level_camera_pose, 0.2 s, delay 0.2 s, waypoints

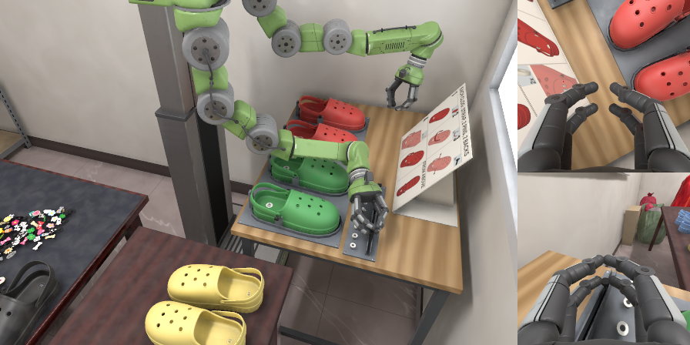R 299 831 704, 8 31 -95, -100 0 -8, 0, tips 18 -6 146, 18 7 146, -18 15 146, -18 -11 147. L 484 748 1213, -29 94 -19, -68 -6 73, 16, tips 18 16 147, 18 -16 146, -18 -16 147, -18 16 147. Base. Camera 898, -2 66 75, 100 3 0
R575708426508531405400500492000t500500500i500500500m500500500r500500500 L621687553471594481432494573016t500500500i500500500m500500500r500500500 B500500500

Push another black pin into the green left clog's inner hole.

R573701430504550414400503497000t500501499i500497498m500494498r500506497 Li500499500r500501499
